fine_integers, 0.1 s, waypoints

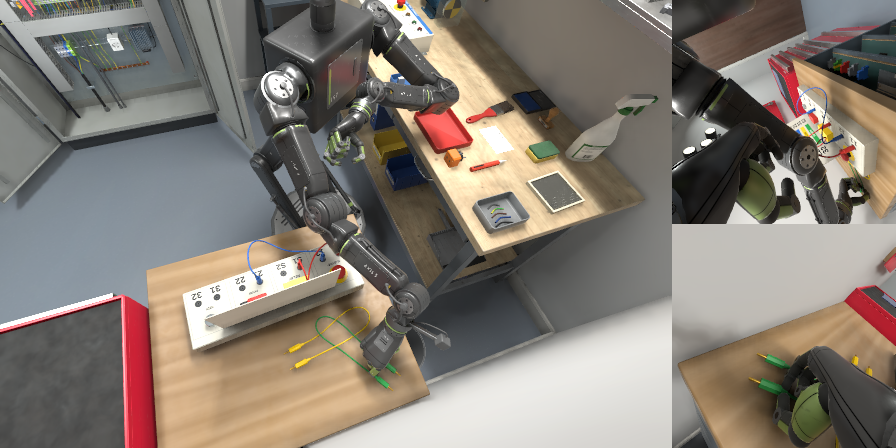R 615 -523 -4, 15 -2 -99, -15 -99 0, 0, tips 17 37 106, 19 56 108, 7 43 68, -9 40 60, -21 40 55. L 266 -209 214, 71 -63 -31, 66 75 1, 15, tips 18 -25 106, 17 -68 108, 6 -43 74, -10 -40 66, -22 -40 59. Base. Camera 556 -703 894, -27 42 -87, 81 59 4
61472,-52348,-445,31152,-2371,2364,0,1749,3689,10576,1914,5555,10775,669,4341,6798,-948,3994,6042,-2071,4006,5477,26605,-20912,21360,6832,17882,-4846,1514,1753,-2539,10619,1712,-6774,10784,645,-4331,7434,-1026,-4020,6614,-2182,-3956,5928,0,0,0

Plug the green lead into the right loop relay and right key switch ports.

61478,-52352,-457,31154,-2378,2362,0,1861,4063,10412,1934,5052,10561,669,4342,6583,-1035,3997,5805,-2073,3951,5401,26627,-20881,21358,6826,17903,-4854,1518,1750,-2536,10598,1700,-6808,10745,645,-4335,7448,-1034,-4037,6547,-2162,-3959,5930,-39,42,-9
